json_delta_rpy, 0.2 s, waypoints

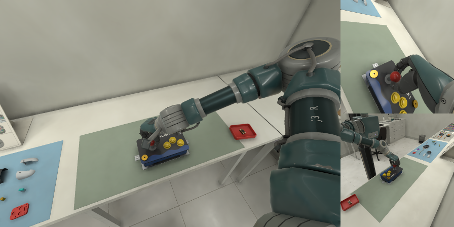R 472 -75 99, 0 -1 -100, 86 51 0, 30, tips 15 25 125, 24 71 125, 6 70 126, -10 40 66, -21 39 59. Base. Head -20 46. Camera 129 -31 609, 65 -24 -72, -34 -94 0

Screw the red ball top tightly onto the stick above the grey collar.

{"arm": {"position": {"x": 1.2, "y": -0.1, "z": -0.7}, "rotation": {"roll": 0.1, "pitch": 0.2, "yaw": -18.1}, "grip": 0.12, "thumb": {"thumb_x": 2.9, "thumb_y": 27.8, "thumb_z": -10.2}, "index": {"index_x": -1.9, "index_y": -15.8, "index_z": -4.1}, "middle": {"middle_x": -0.9, "middle_y": -15.6, "middle_z": -5.9}, "ring": {"ring_x": 0.0, "ring_y": 0.0, "ring_z": -4.8}, "little": {"little_x": 0.9, "little_y": 0.8, "little_z": -3.6}}, "base": {"forward": 0.1, "left": 0.3, "turn_left": 0.0}, "head": {"pan": -0.4, "tilt": -0.1}}
